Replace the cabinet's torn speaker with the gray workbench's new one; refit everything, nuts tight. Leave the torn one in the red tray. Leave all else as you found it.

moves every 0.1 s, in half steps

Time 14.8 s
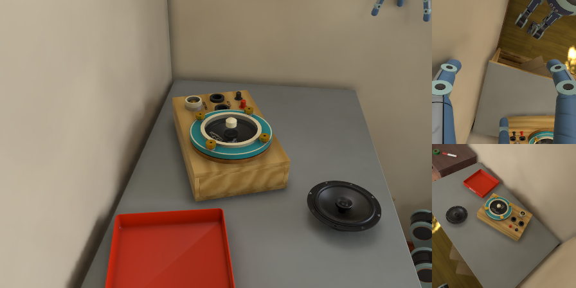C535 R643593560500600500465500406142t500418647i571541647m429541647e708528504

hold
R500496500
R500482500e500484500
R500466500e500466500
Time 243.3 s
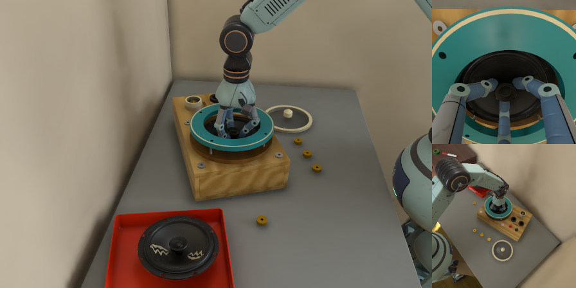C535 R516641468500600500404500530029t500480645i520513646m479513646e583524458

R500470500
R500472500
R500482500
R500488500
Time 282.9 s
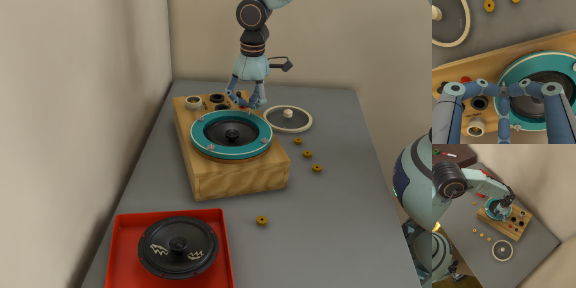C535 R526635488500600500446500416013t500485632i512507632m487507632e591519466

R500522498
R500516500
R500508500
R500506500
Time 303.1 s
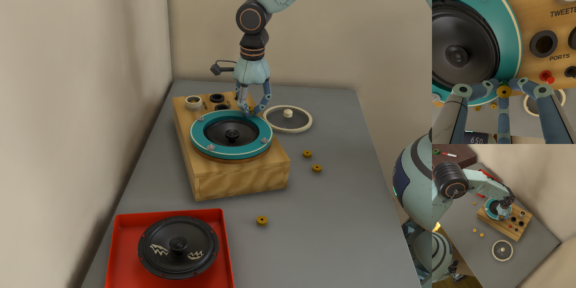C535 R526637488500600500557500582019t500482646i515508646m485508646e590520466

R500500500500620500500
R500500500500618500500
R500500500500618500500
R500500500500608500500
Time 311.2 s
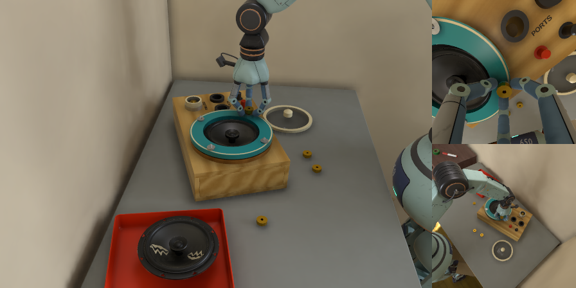C535 R526637488500600500584500555027t500478646i518511647m482510647e590520466

R500500500500390500500i503501500m498502500
R500500500500392500500
R500500500500390500500t500499500
R500500500500390500500
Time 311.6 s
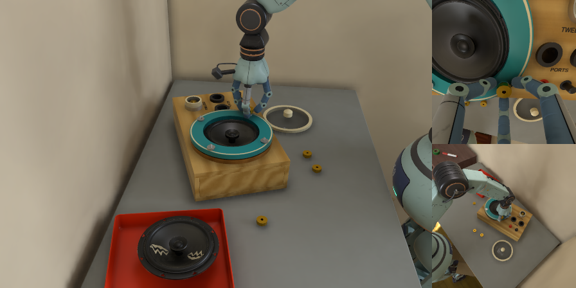C535 R526637488500600500515500599030t500477646i520511647m480511647e590520466

R500500500500390500500
R500500500500392500500
R500500500500392500500
R500500500500390500500
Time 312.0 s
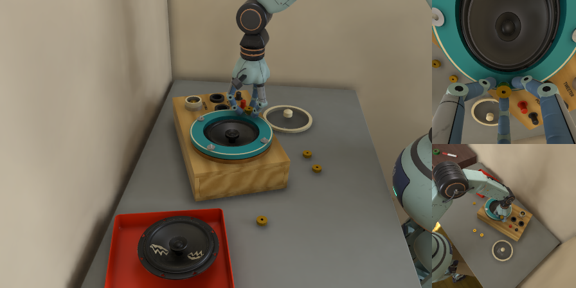C535 R526637488500600500436500577031t500477646i521511647m480512647e590520466

R500500500500390500500
R500500500500392500500
R500502500500390500500
R500502500500392500500
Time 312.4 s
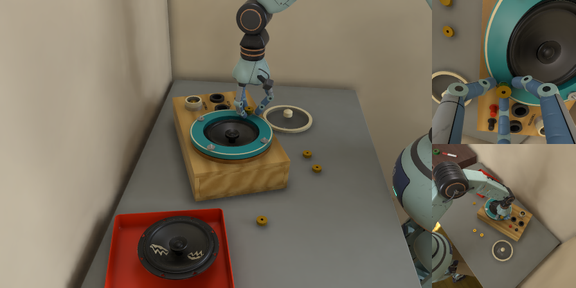C535 R526637488500600500400500504031t500477646i521511647m480512647e590520466

R500500500500392500500
R500500500502398500500
R500500500502438500500
R500500500500480500500
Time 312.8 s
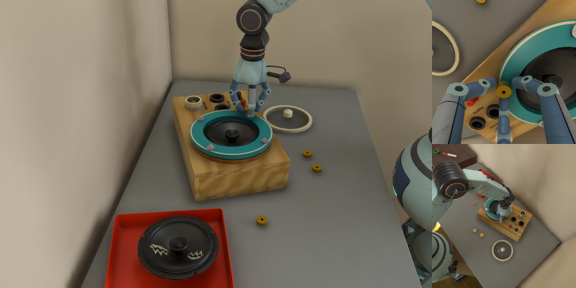C535 R526637488500600500415500448031t500477646i521511647m480512647e590520466

hold
hold
Rt500505500i495498500m505497500
R500500500500504500500
R500500500500508500500t500505500i495497500m505497500
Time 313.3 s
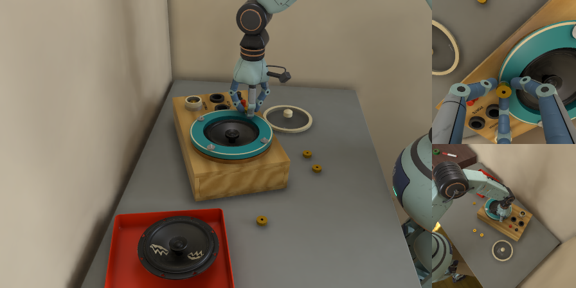C535 R526637488500600500414500449024t500480647i518510647m483510647e590520466

R500500500500518500500t500505500i495497500m505497500
R500500500500554500500t500501500i498499499m502499499
R500500500500590500500t500504498i494497497m506496497
R500500500500604500500t500507496i490495494m510493494
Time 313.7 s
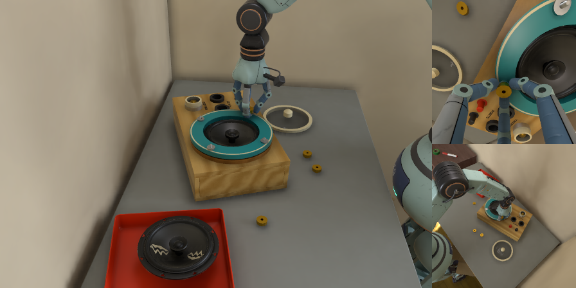C535 R526637488500600500401500486021t500482647i516509647m485509647e590520466

R500500500500608500500t500509496i488494494m511492494
R500500500500610500500t500508496
R500498500500608500500
R500498500498612500500
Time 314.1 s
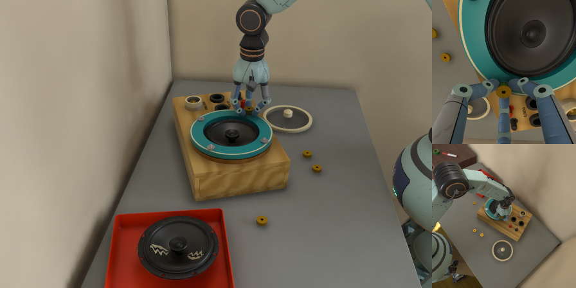C535 R526637488500600500422500563019t500482646i515509646m485509647e590520466

R500498498498610500500i490494495
R500498498500610500500
R500498498500610500500
R500498498500608500500
